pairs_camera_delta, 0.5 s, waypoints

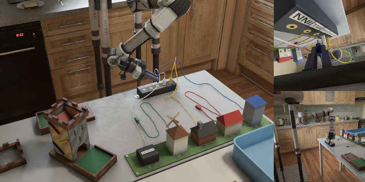R 89 -61 1448, 86 40 31, -3 -57 82, 12. Base. Camera 843, -2 -83 -56

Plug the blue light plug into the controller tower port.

position x=-1 y=+5 z=+4 rotation rx=-0.8 ry=-0.4 rz=-1.2 grip=-12 | base forward=+0 left=+0 turn_left=+0.0
